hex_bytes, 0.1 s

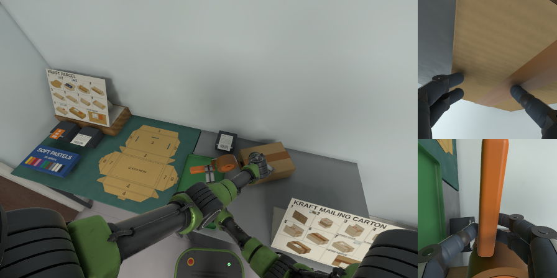R -1 859 433, -12 -3 99, -2 -100 -3, 16, tips 0 -17 145, 12 17 147, -12 14 145. L 306 869 466, 58 78 23, -48 10 87, 61, tips 0 39 146, 12 -39 147, -12 -39 146. Base. Camera 993, 0 81 59, 100 0 0

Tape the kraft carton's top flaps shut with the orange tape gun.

800800800800800800FEB8008008008007F47F58008188138008008008008008007C9800800800800800800800800800800800800
